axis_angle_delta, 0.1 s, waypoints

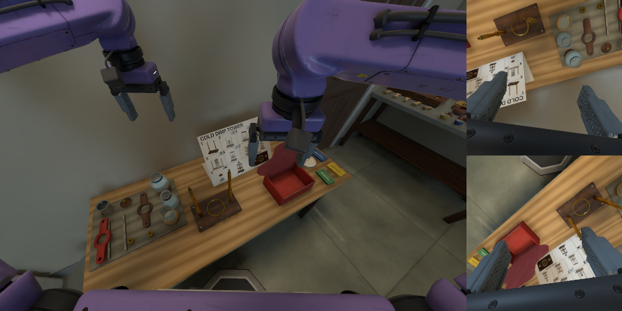R 348 -89 534, 0 0 -100, 0 100 0, 94. L 485 224 550, 0 0 -100, 0 100 0, 94. Base. Head 1 49. Camera 128 -1 792, 66 1 -75, 1 -100 0

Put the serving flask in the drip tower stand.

right position: 0.0 0.2 0.1; rotation: -0.96 -0.03 -0.27 0.1
left position: 0.0 0.2 0.0; rotation: -0.95 -0.29 0.11 0.1
base: 0.0 0.0 -1.2
